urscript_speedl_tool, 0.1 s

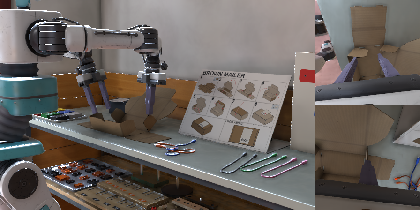R -34 301 1666, -7 100 -7, 70 0 -72, 0. L -247 303 1754, 31 95 -9, 63 -13 77, 71. Base. Camera 393, 0 16 99, 100 0 0

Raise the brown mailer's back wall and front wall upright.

speedl(in_tool([-0.071, -0.021, 0.019, 0.00, 0.25, 0.00]), a=5) # right
rq_move(255) # right
speedl(in_tool([0.000, 0.000, 0.000, 0.00, 0.00, 0.00]), a=5) # left
rq_move(111) # left
set_base([0.000, 0.000, 0.00])
